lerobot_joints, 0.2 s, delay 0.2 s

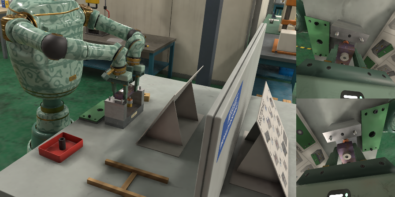R joints 95 26 -103 98 113 -82 6, 460 -63 141, 0 14 -99, -100 1 0, 44. L joints 75 23 -77 96 108 -108 14, 461 47 140, 0 -14 -99, 100 -1 0, 44. Torso joints 366. Base. Camera 1040 -1167 687, -34 85 -41, 92 39 5
{"right_j1.pos": 94.8, "right_j2.pos": 25.7, "right_j3.pos": -103.0, "right_j4.pos": 98.3, "right_j5.pos": 113.1, "right_j6.pos": -82.0, "right_j7.pos": 6.2, "right_grip.pos": 40, "left_j1.pos": 74.6, "left_j2.pos": 22.9, "left_j3.pos": -77.0, "left_j4.pos": 96.3, "left_j5.pos": 108.3, "left_j6.pos": -107.6, "left_j7.pos": 14.1, "left_grip.pos": 40, "t1.pos": 365.5, "forward.pos": 0.0, "left.pos": 0.0, "turn_left.pos": 0.0}

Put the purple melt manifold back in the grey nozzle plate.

{"right_j1.pos": 94.1, "right_j2.pos": 25.7, "right_j3.pos": -103.2, "right_j4.pos": 98.3, "right_j5.pos": 111.8, "right_j6.pos": -81.4, "right_j7.pos": 6.2, "right_grip.pos": 22, "left_j1.pos": 74.0, "left_j2.pos": 22.7, "left_j3.pos": -77.0, "left_j4.pos": 95.8, "left_j5.pos": 107.4, "left_j6.pos": -107.2, "left_j7.pos": 13.6, "left_grip.pos": 22, "t1.pos": 365.9, "forward.pos": 0.1, "left.pos": 0.2, "turn_left.pos": 0.0}
